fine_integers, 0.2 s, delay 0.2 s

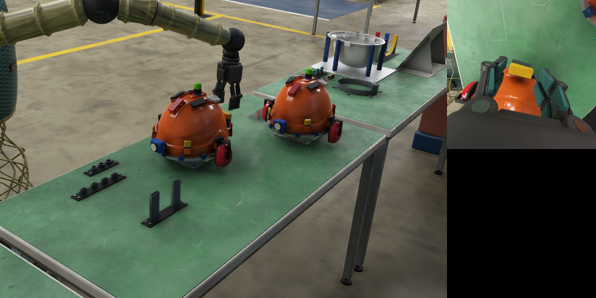R 973 7 164, -4 -5 -100, 75 -66 0, 64. Base. Camera 950 -1878 875, 1 90 -43, 100 1 5
97339,694,16378,28312,12895,-874,6355,0,0,0

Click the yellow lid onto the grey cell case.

99568,3195,24336,28497,12974,-329,6952,-5,0,-4
